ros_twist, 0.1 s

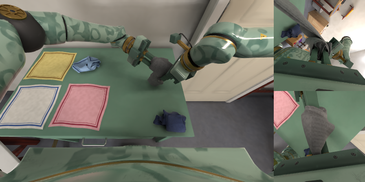R 422 -117 956, 25 35 -91, 81 -59 0, 10. L 451 -81 993, -59 -78 -21, 22 -41 88, 12. Base. Head 0 60. Camera 155 0 1302, 50 0 -87, 0 -100 0

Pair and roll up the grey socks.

right_twist: {linear: {x: 0.000, y: 0.000, z: 0.000}, angular: {x: 0.00, y: 0.00, z: 0.00}}
right_gripper: {position: 0.006}
left_twist: {linear: {x: 0.003, y: 0.022, z: 0.002}, angular: {x: 0.00, y: 0.00, z: 0.00}}
left_gripper: {position: 0.012}
cmd_vel: {linear: {x: 0.000, y: 0.000}, angular: {z: 0.00}}
head: {pan: 0.00, tilt: 0.00}
